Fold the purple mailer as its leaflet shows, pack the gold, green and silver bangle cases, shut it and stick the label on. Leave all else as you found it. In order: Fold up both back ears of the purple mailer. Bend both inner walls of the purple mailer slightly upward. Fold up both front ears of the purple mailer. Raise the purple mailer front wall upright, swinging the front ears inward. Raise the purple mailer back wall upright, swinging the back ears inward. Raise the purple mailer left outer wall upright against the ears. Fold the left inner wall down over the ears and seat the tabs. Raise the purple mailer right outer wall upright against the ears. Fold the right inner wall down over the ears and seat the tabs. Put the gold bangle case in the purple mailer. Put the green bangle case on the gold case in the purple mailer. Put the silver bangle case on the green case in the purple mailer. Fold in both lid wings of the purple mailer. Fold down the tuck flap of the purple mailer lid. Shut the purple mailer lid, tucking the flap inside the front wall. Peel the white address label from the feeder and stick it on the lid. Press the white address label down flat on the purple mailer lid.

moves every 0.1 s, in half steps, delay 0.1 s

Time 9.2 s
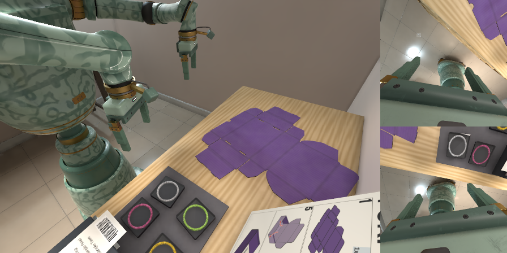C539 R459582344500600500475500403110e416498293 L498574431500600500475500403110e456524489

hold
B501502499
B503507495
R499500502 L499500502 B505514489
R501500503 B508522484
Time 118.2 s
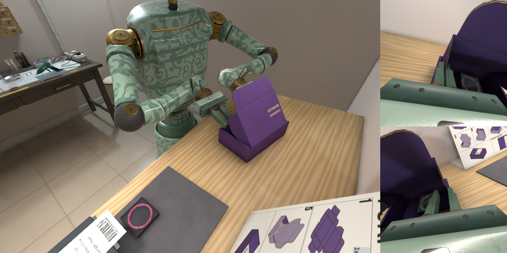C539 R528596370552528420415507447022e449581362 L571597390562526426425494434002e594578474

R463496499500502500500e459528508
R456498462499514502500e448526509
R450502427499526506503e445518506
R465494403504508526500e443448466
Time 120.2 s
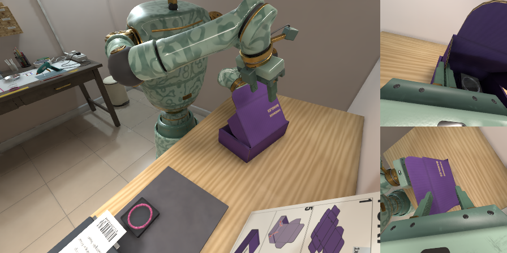C539 R560567373536587534557508418056e467539358 L571597390562526426425494434002e594578474

R577504572521486488500
R541510551512492492500
R505516533
R483522523501502498500
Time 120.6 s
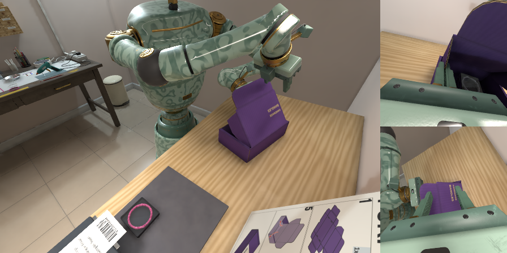C539 R566570383538582542562511422056e476543363 L571597390562526426425494434002e594578474

R479526521502502501500
R481538518516500514500
R483552514534500526497
R489550506520500518500
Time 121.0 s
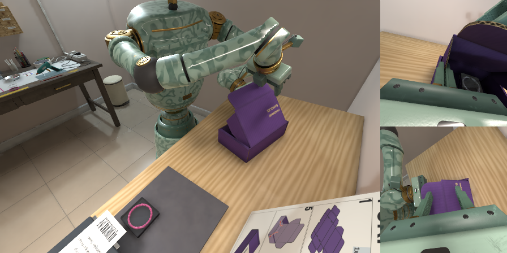C539 R563576386531579553559527424052e475548362 L571597391562525426425494435002e594578474

R497538497491500496500
R501530492478500486500
R503526488480500486494
R506524487484500491500
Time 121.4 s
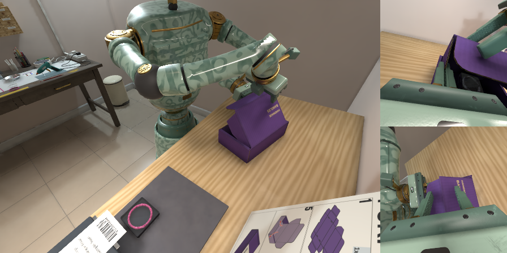C539 R563581386536581547561518423047e473551361 L571597390562526426425494434002e594578474

R505520489487500494500
R501514492
R501510494
hold
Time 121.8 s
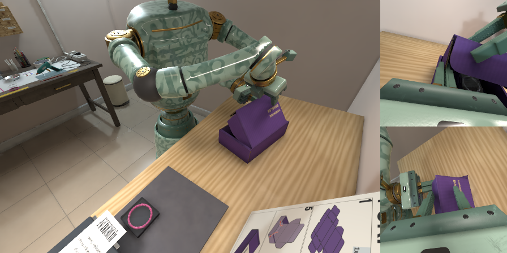C539 R564583384538582543561513422047e472552361 L571597390562526426425494434002e594578474

hold
L500498500499500502520
hold
hold
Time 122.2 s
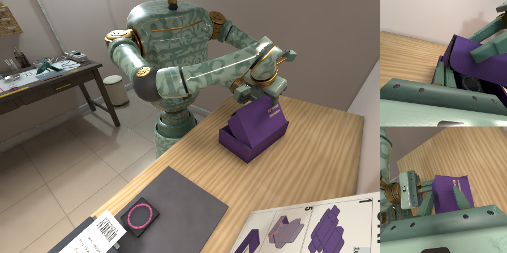C539 R564584384538582543561513422047e472552361 L571597390562526426425494434022e594578474

hold
L499500502
L488498517
L474496534
L468496542
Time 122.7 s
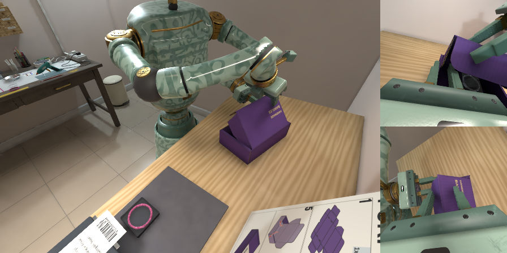C539 R564584384538582543561512422047e472552361 L569597394562527426425494435022e593581476

L470496543e486530511
L485496539e497516516
L506498536500498500490e508502526
L528500526
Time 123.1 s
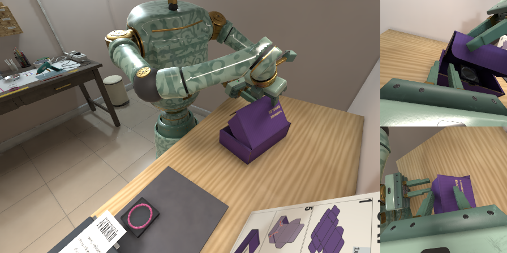C539 R564584384538582543561512422047e472553361 L565596402562527426425493435022e593584480

L540502514500502500500
L540506494498516510500e550420536
L533512475496534523500e558388550
L525514469497540527500e544402557
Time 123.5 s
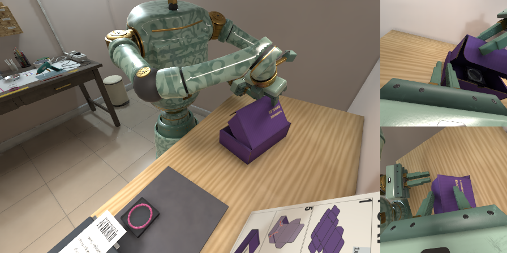C539 R564584384538582543561512422047e472552361 L574597402551530419419486444012e603569489

L507520479499526517500e518456532
L494526489e501500503
L494528495e496514494
L496524498e495512496
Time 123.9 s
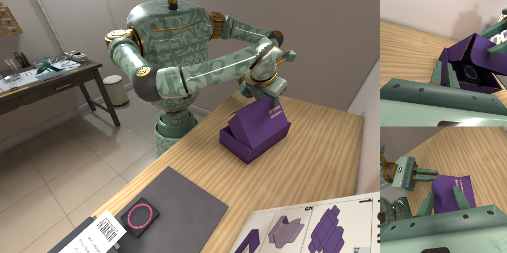C539 R564584384538582543561512422047e472553361 L574602399539533414414480453012e605565492

L498518499
L498518499
hold
hold
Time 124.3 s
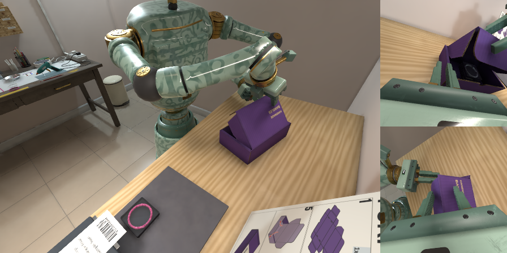C539 R564584384538582543561512422047e472552361 L574603399540531413414479453012e604566492

R495516496487506490500
R491528496473508481497
R488534501470506478500
R489536504468504479497e461520485
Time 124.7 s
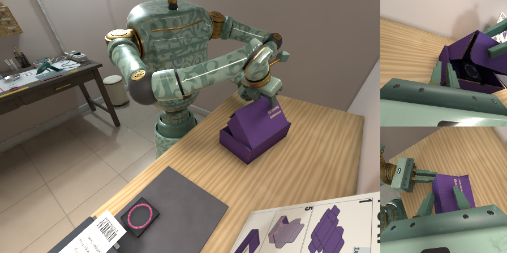C539 R563587385547583531559497419045e465556358 L574603399539530413414479453012e604566492

R489538506468502479500e466520489
R489540506470500480500
R490536507476500485500
R491530505484500491500
